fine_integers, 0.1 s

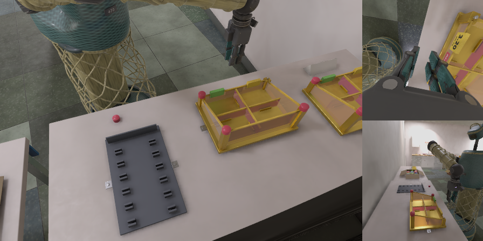R 715 186 131, 0 -1 -100, 87 -49 1, 27. Base. Camera 1065 -491 736, -40 42 -82, 74 68 -1
71519,18636,13093,27073,15792,7,2654,0,0,0

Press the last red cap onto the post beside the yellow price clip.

71221,17701,13731,27077,15793,2,4497,19,0,4
